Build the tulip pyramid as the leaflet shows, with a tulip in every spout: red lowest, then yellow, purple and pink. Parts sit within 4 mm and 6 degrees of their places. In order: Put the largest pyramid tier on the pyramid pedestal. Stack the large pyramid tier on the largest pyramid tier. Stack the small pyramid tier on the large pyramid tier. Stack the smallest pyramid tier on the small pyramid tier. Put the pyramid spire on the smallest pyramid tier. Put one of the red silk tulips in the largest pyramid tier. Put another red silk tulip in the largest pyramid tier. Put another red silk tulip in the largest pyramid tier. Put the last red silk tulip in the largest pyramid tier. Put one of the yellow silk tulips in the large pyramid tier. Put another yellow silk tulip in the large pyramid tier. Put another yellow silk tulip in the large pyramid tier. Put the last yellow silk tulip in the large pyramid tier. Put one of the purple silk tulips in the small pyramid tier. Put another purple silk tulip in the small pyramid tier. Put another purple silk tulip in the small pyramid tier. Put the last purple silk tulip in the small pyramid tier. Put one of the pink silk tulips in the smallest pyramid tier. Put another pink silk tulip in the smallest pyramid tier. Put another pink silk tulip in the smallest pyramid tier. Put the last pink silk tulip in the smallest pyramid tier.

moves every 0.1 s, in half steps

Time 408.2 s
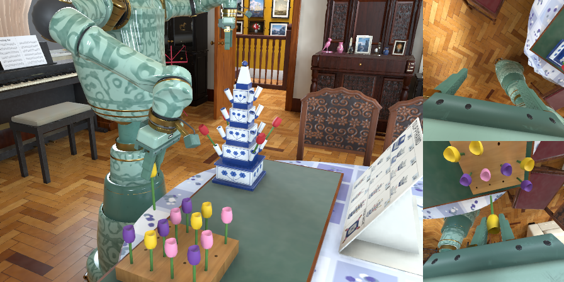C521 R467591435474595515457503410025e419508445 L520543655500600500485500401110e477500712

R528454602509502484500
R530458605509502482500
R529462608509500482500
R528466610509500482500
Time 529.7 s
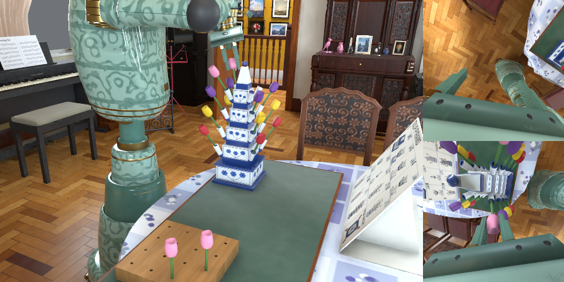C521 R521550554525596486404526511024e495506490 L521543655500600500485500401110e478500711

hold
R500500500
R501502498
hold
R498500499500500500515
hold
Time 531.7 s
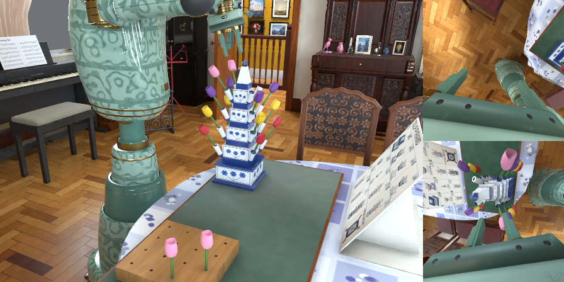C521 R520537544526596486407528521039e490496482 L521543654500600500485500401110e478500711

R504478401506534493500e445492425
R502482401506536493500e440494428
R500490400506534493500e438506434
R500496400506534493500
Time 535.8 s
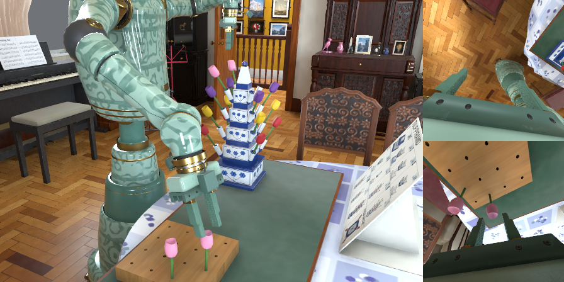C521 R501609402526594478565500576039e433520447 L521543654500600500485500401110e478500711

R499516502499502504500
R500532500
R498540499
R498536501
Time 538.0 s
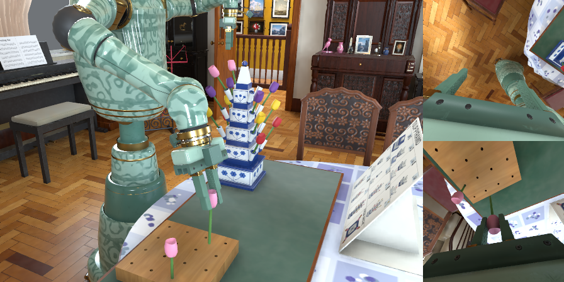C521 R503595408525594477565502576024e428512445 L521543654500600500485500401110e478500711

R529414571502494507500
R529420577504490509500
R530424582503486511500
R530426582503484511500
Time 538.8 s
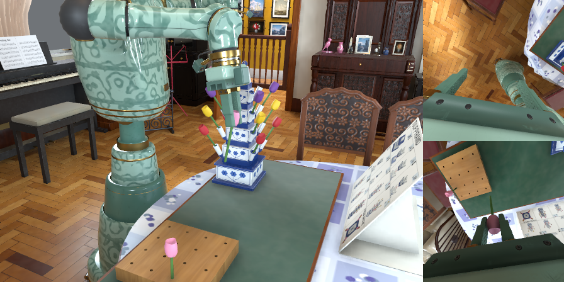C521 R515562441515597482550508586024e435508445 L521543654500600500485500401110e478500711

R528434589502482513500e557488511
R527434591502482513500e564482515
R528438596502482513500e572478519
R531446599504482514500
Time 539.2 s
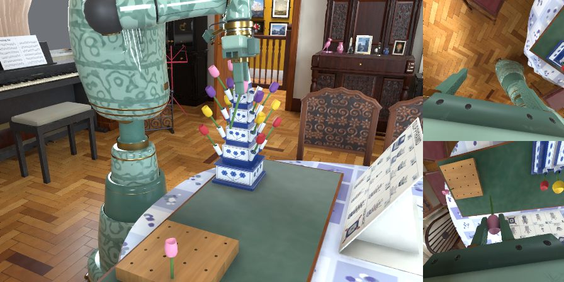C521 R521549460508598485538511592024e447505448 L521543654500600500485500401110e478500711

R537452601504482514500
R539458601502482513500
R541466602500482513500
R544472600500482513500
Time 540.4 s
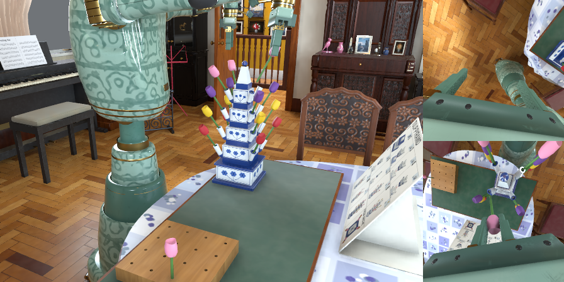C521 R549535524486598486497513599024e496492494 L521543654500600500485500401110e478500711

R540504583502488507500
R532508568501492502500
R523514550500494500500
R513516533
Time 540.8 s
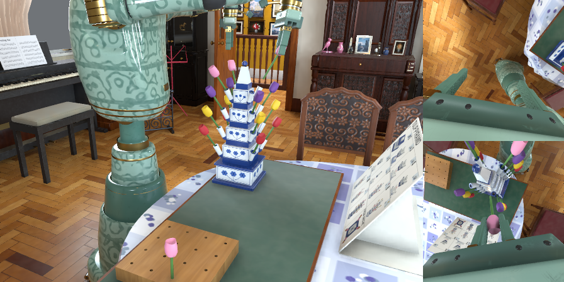C521 R556536539483598486489513599024e501493516 L521543655500600500485500401110e478500711

R504516516
R495514503
R495510496
R497506497
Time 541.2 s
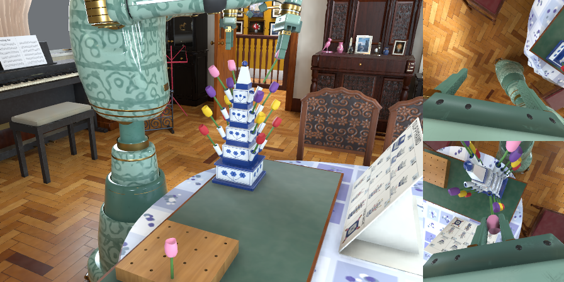C521 R557539541484598485489513599024e501495516 L521543654500600500485500401110e478500711

R498502499
hold
hold
hold
hold
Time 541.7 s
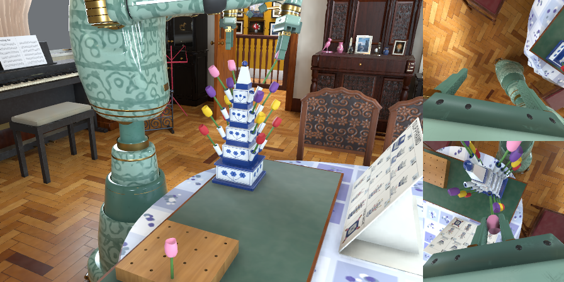C521 R556540541484598486489513599024e501495516 L521543654500600500485500401110e478500711

R495502496
R490508493502500501500
R488514492
R488518492
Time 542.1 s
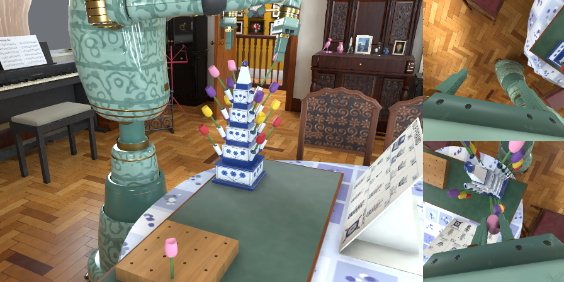C521 R555542540484598486489512599024e501496512 L521543654500600500485500401110e478500711

R485524495
R483528495
R483528493
R485526494
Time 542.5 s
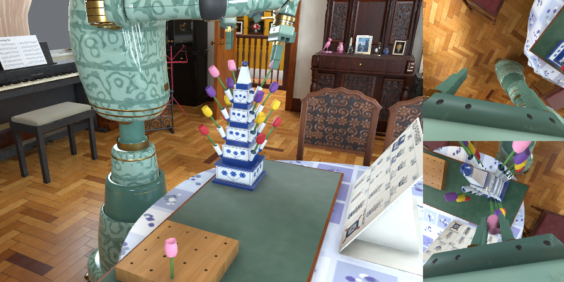C521 R552548539483598486489512599024e500500507 L521543655500600500485500401110e478500711

R487520494
R492512498
hold
R498502499
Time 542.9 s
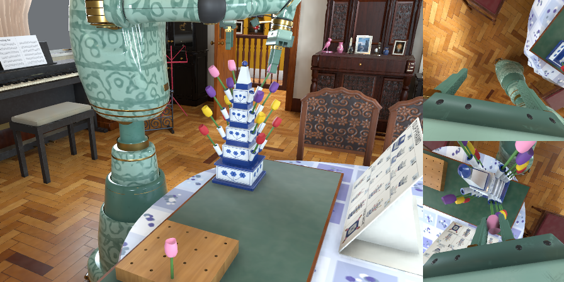C521 R550550538483598486489512599024e500502505 L521543655500600500485500401110e478500711

R498500499
hold
R498498499500502500515
hold
hold
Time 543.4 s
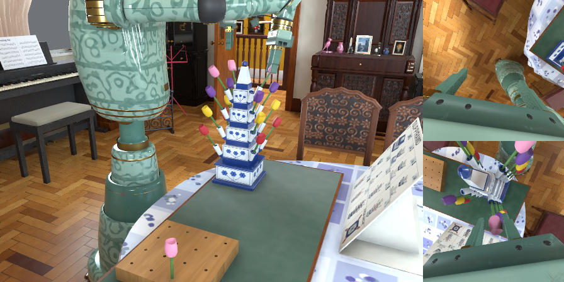C521 R550550538483598487490512599039e500501504 L521543654500600500485500401110e478500711

hold
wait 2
R504490501
R511480505
R522466509
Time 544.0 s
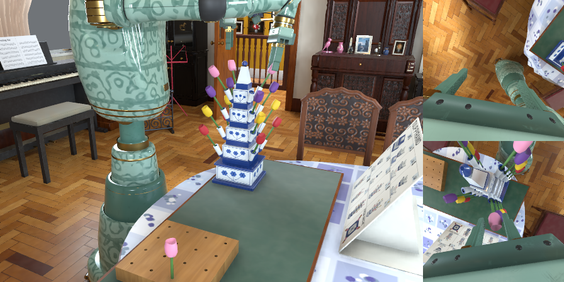C521 R552548539483598487490512599039e500500506 L521543654500600500485500401110e478500711

R529456508
R525454501
R517462486499500498500
R502476463499504496500
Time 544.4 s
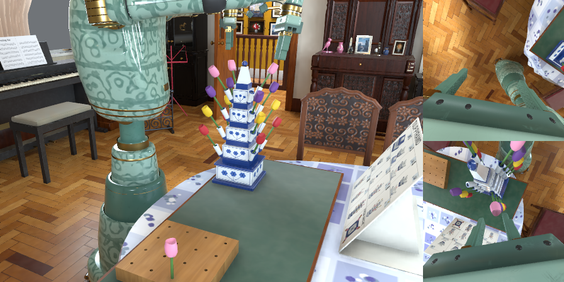C521 R557539538484598486490512599039e501495514 L521543655500600500485500401110e478500711

R490488443500508494500
R476502420501512490500e475510393
R465512406500516487500e461520376
R458522402500518485500
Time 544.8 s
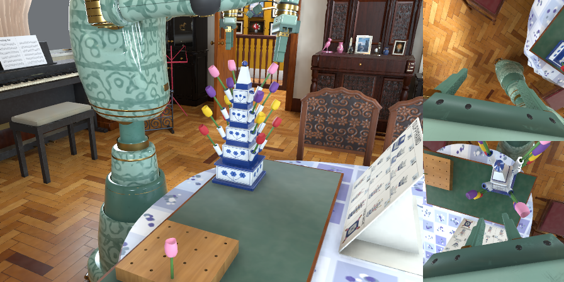C521 R551540521491599488501512599039e496496494 L521543654500600500485500401110e478500711

R454528401500518485500
R452532402500518485500
R451534404500520487500
R451536404500520487500
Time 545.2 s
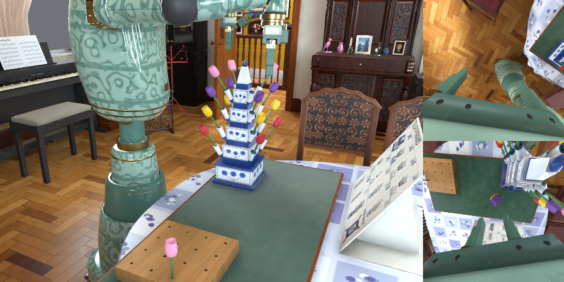C521 R542547500500599489516511598039e482502471 L521543654500600500485500401110e478500712

R450538406500518487500
R448540408500518487500
R448540408499518489500
R448540408499518489500
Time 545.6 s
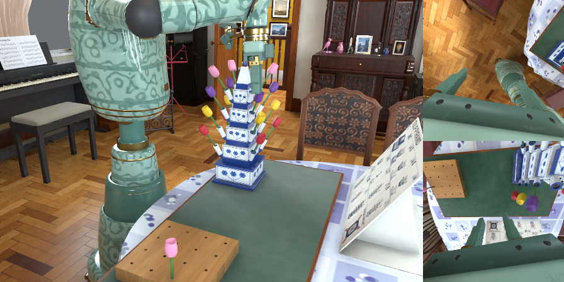C521 R531556480508599488529509595039e464508456 L521543654500600500485500401110e478500711

R447542410500518487500
R447544410500520487500
R445544409499520489500
R447542411497518489500
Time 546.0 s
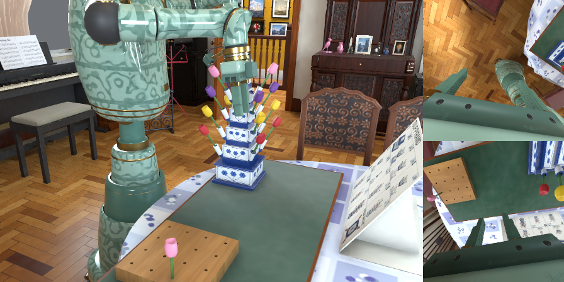C521 R520566461515598486543506590039e445510447 L521543654500600500485500401110e478500711

R447544411497518489500
R447544411497518489500
R447544410498520487500
R447544410498520487500
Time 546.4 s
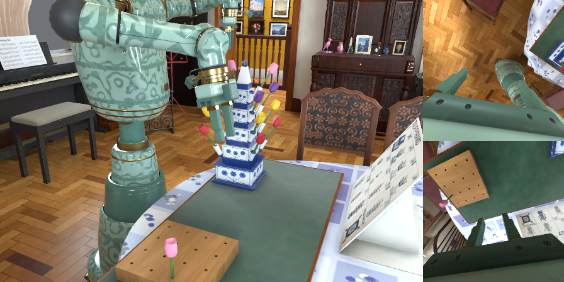C521 R509575442521596482555504583039e428509445 L521543654500600500485500401110e478500711

R447546410497518489500
R449546410498516491500
R449544410498514491500
R449546410498510493500
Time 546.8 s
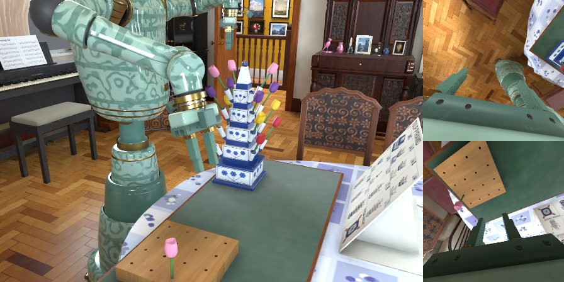C521 R498585422525594478564501577039e419506444 L521543654500600500485500401110e478500711

R449548412
R450550414
R451550417
R459552427
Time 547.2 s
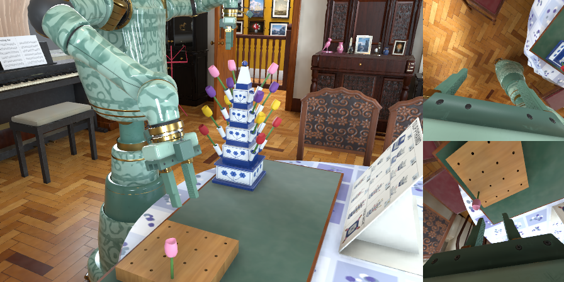C521 R488596404526594478565500576039e418507444 L521543654500600500485500401110e478500711

R467550440
R478546460
R486540475
R493530490500502500500
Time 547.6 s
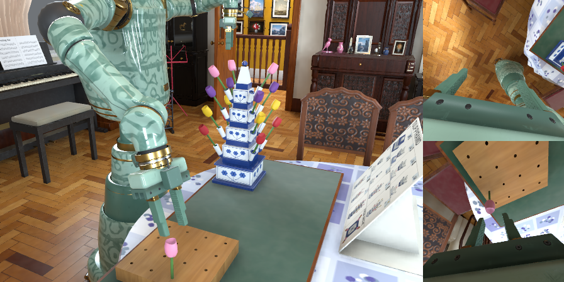C521 R484606396525594478565501576039e422512445 L521543654500600500485500401110e478500711

R497520497
R499512502
R501506502
hold
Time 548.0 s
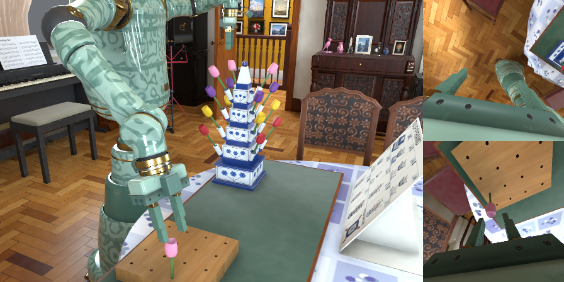C521 R484608396525594477565501576039e423513445 L521543654500600500485500401110e478500711

R500500500
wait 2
R499508498501498498500
R495518494
R497534497
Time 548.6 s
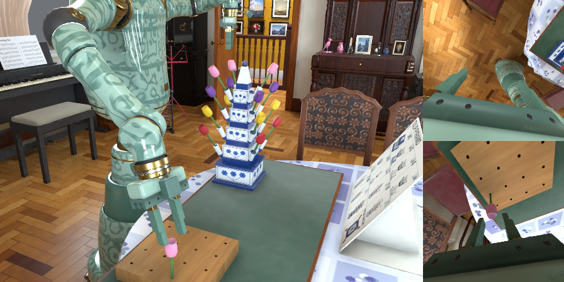C521 R483610395526594478565500576039e424515445 L521543654500600500485500401110e478500711

R498546499
R500542500
R498528499
R498514499
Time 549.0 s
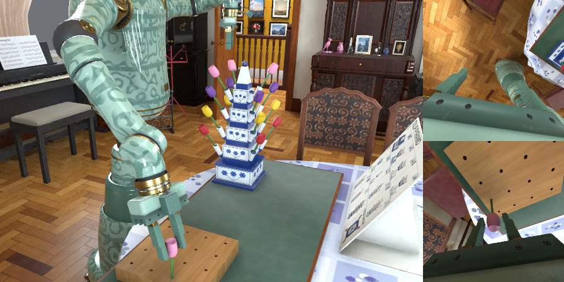C521 R483618395526594478565500576039e428520446 L521543654500600500485500401110e478500711

hold
hold
R499498502500500500481
R500500500
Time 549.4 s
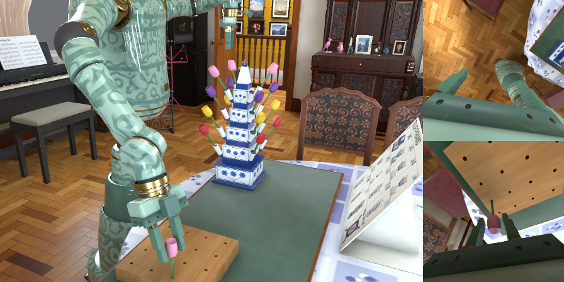C521 R483619395526594478565500576024e428521446 L521543654500600500485500401110e478500711

hold
hold
hold
hold
R500490500
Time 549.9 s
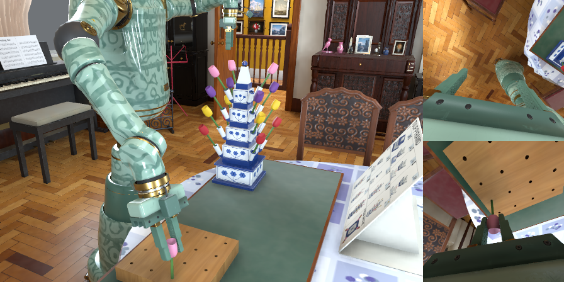C521 R483619395526594478565500576024e428521446 L521543654500600500485500401110e478500711

R500476500
R500454500
R501438502
R506428514
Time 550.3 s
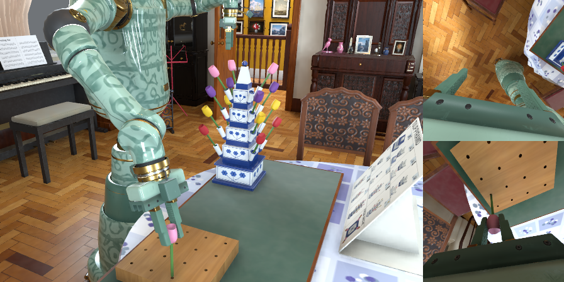C521 R483608395526594477565500576024e424515445 L521543654500600500485500401110e478500711

R514424529
R527424550504500501500
R536428569508500502500
R543432581512500503500
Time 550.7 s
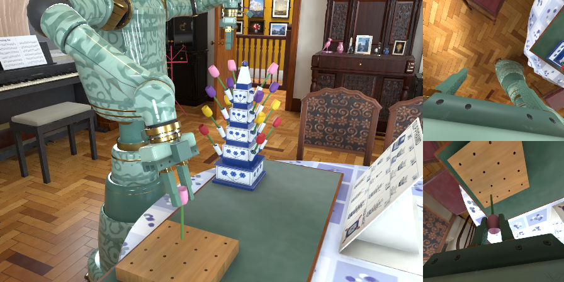C521 R489593407526595480565498576024e418506444 L521543654500600500485500401110e478500711

R546436586516500503500
R549442589518500503500
R550444592517500505500
R550444592517500505500
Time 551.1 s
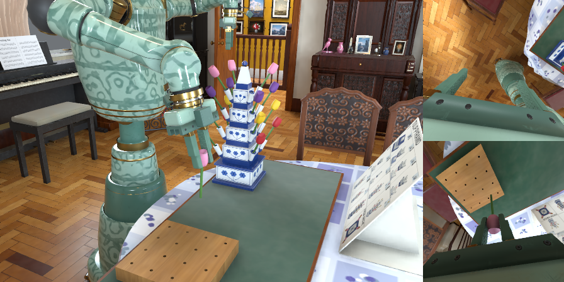C521 R499580426523597491566491575024e418505444 L521543654500600500485500401110e478500711

R550444592517500505500
R552444592519500506500
R552444592519500506500e546510499
R551444590519500508500e556508502
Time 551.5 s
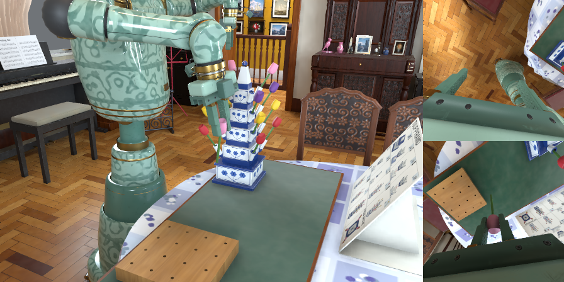C521 R509568444520598503567485573024e425507444 L521543654500600500485500401110e478500711

R551442590517498507500
R551444590517498507500
R551444590517498507500
R549444589519498508500
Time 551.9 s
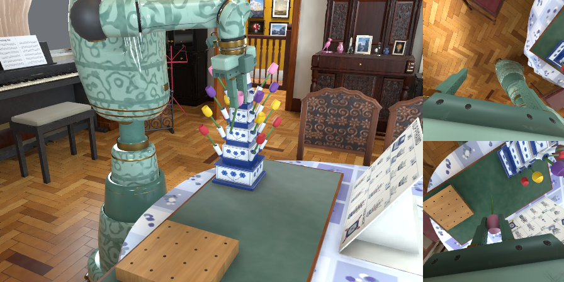C521 R520556464514598515567480572024e438508446 L521543654500600500485500401110e478500711

R549442589517498507500
R549444589515498506500
R546446591513500506500
R545450588510500503500
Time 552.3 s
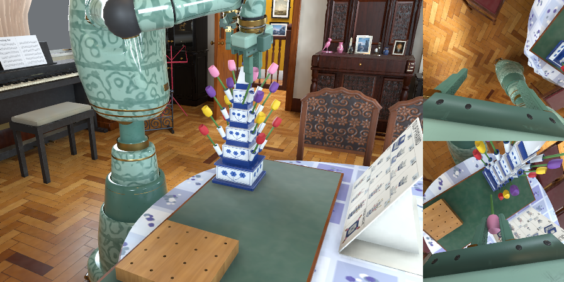C521 R530545483509596525567476570024e454507451 L521543654500600500485500401110e478500711

R542454583
R536462575
R531472565500500500500
R520486552
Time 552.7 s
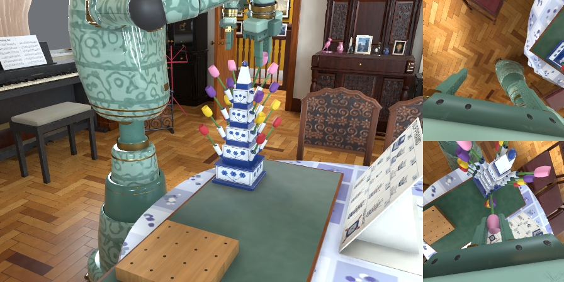C521 R538537498509596525567475570024e466504457 L521543655500600500485500401110e478500711

R512498539
R503508524
R499510512
R498508506
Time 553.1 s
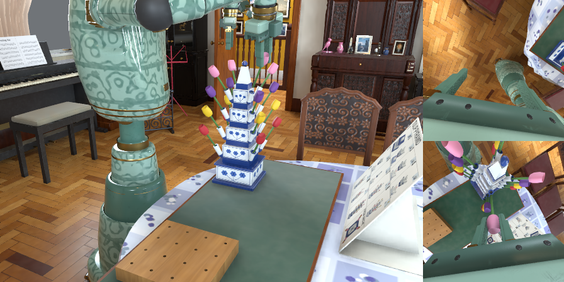C521 R539539502509596526567475570024e469504459 L521543654500600500485500401110e478500711

R499504502
R499502502
hold
hold
R498498499
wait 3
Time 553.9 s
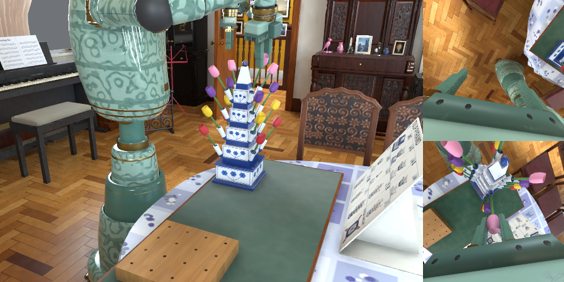C521 R538539503509596526567475570024e469504459 L521543654500600500485500401110e478500711

R498498499
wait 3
R499504504
R498510506
R497514510
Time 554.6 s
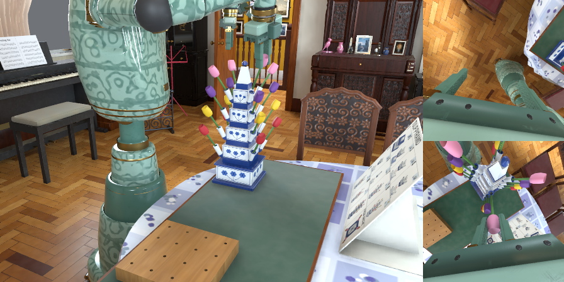C521 R538540503509596526567475570024e469505459 L521543654500600500485500401110e478500711

R497518512
R494524513
R493528517
R493528517
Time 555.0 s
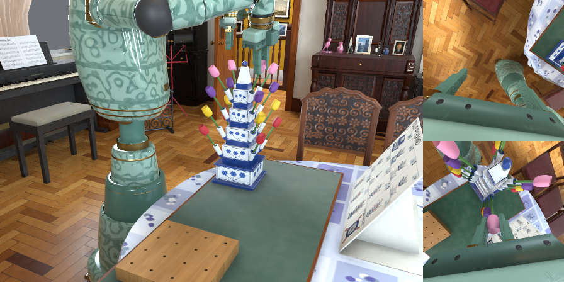C521 R537545506509596525567475570024e469507459 L521543654500600500485500401110e478500711

R494528515
R495520511
R496512507
hold
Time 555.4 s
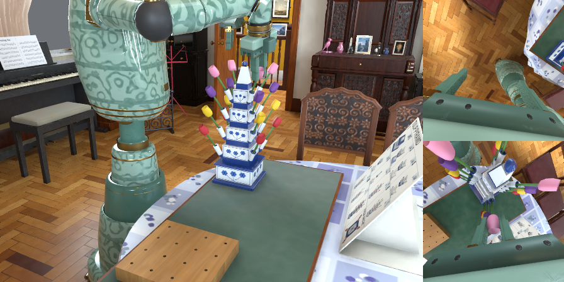C521 R537550509509596526567475570024e469509459 L521543654500600500485500401110e478500711

hold
hold
R499502502
hold
R498502501
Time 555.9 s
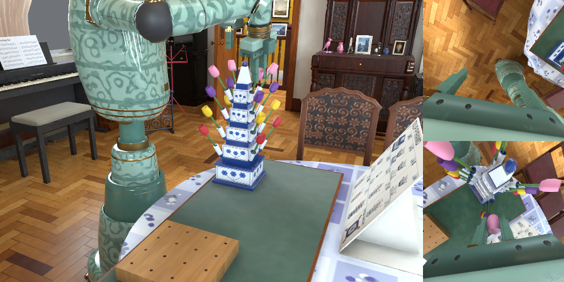C521 R537551509509596526567475570024e469510459 L521543654500600500485500401110e478500711

R498500501500500500515
hold
hold
hold
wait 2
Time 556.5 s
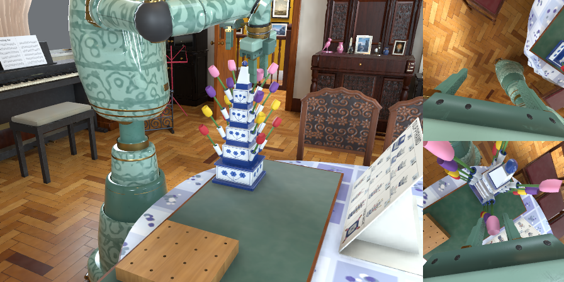C521 R536551509509596526567475570039e469510459 L521543654500600500485500401110e478500711

R502490494
R503482488
R506470481
R507464477
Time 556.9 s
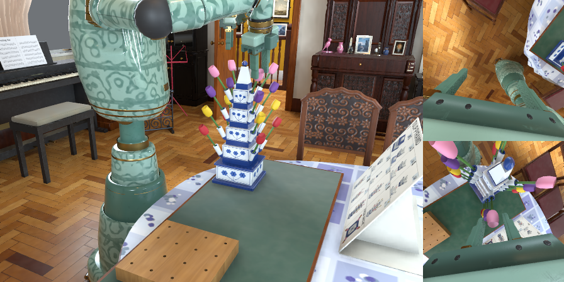C521 R537546506509596526567475570039e469508459 L521543654500600500485500401110e478500711

R504466472
R496474465
R484482447498506501500
R472488431494510500521
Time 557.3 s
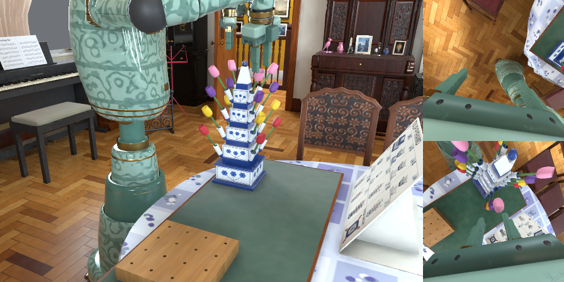C521 R536541497509597524569476568039e466505457 L521543655500600500485500401110e478500711

R455500418492510500500
R442510412491508502500
R432522418491502504500
R432530428490496505500
